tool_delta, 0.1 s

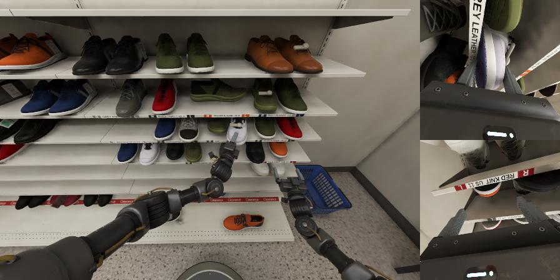R 421 642 462, 10 0 100, -100 0 10, 110. L 133 487 552, 41 -13 90, -5 -99 -12, 53. Base. Head 0 42. Camera 1374, 0 67 74, 100 0 0

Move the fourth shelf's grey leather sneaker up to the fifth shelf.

R500508499 L490504474500500500490 E500500
